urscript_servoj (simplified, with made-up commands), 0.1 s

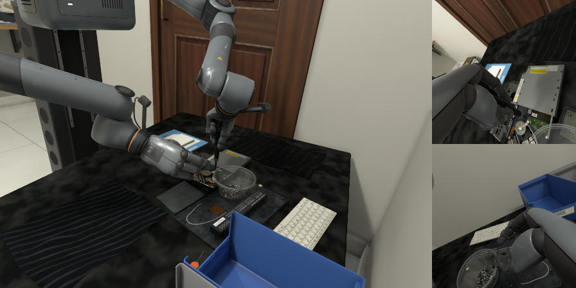R joints 36 50 -73 102 151 32 -16, 542 -29 638, 30 81 -50, 94 -34 1, 8, tips 16 29 123, 25 64 125, 6 44 75, -13 40 67. L joints 63 27 -84 72 90 -104 -161, 489 129 619, -8 -3 -100, 78 -62 -5, 7, tips 16 -34 123, 24 -57 124, 6 -59 124, -14 -43 56. Torso joints 526. Base. Camera 883 -468 960, -50 74 -44, 81 59 7
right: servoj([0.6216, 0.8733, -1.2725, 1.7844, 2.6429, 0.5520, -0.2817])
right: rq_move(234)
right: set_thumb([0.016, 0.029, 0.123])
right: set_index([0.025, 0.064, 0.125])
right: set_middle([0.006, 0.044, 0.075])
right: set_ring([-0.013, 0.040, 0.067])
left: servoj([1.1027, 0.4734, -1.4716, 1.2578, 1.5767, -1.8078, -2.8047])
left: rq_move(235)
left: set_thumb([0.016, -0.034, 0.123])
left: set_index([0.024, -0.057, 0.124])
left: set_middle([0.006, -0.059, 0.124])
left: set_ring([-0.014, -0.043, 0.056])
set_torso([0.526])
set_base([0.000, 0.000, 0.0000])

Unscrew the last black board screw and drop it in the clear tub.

right: servoj([0.6224, 0.8723, -1.2730, 1.7830, 2.6439, 0.5519, -0.2822])
right: set_thumb([0.017, 0.029, 0.124])
right: set_index([0.025, 0.063, 0.125])
left: servoj([1.0777, 0.4799, -1.4195, 1.2138, 1.6278, -1.7938, -2.7016])
left: rq_move(255)
left: set_thumb([0.022, -0.069, 0.106])
left: set_index([0.023, -0.039, 0.116])
left: set_middle([0.006, -0.040, 0.114])
left: set_ring([-0.013, -0.042, 0.057])
